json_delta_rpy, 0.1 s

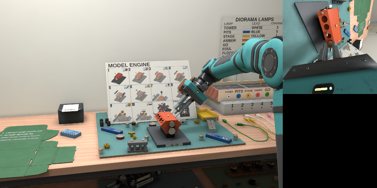R 708 304 120, -23 65 -72, -24 68 70, 15. Camera -433 289 473, 96 15 -24, 15 -99 -1

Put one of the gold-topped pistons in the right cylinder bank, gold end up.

{"arm": {"position": {"x": -0.1, "y": 0.3, "z": -0.6}, "grip": 0.07}}
